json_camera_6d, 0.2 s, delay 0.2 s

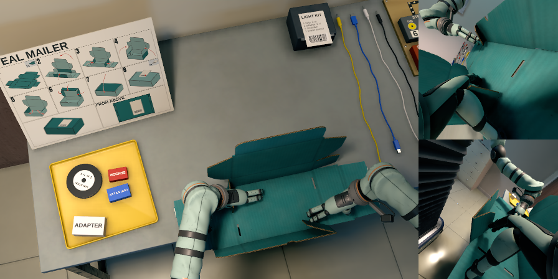R 318 201 1316, -1 44 90, -99 14 -8, 81, tips 13 -11 103, 18 89 104, 3 90 106. L 71 168 1375, -2 17 99, -98 19 -5, 81, tips 13 31 89, 18 -110 89, 4 -111 90. Base. Camera 2143, 0 -35 -94
{"right": {"position": [0.318, 0.201, 1.316], "rotation": [0.159, 0.886, -0.435, -0.987, 0.137, -0.082], "gripper": 0.081, "thumb": [0.013, -0.011, 0.103], "index": [0.018, 0.089, 0.104], "middle": [0.003, 0.090, 0.106]}, "left": {"position": [0.071, 0.168, 1.375], "rotation": [0.191, 0.968, -0.165, -0.981, 0.185, -0.051], "gripper": 0.081, "thumb": [0.013, 0.031, 0.089], "index": [0.018, -0.110, 0.089], "middle": [0.004, -0.111, 0.090]}, "base": [0.000, 0.000, 0.000]}

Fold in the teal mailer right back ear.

{"right": {"position": [0.376, 0.175, 1.318], "rotation": [0.021, 0.938, -0.345, -0.999, 0.007, -0.043], "gripper": 0.081, "thumb": [0.012, -0.010, 0.103], "index": [0.019, 0.090, 0.104], "middle": [0.003, 0.091, 0.106]}, "left": {"position": [0.070, 0.174, 1.384], "rotation": [0.191, 0.966, -0.173, -0.981, 0.185, -0.052], "gripper": 0.081, "thumb": [0.020, 0.025, 0.094], "index": [0.019, -0.109, 0.090], "middle": [0.008, -0.105, 0.094]}, "base": [0.000, 0.000, 0.000]}
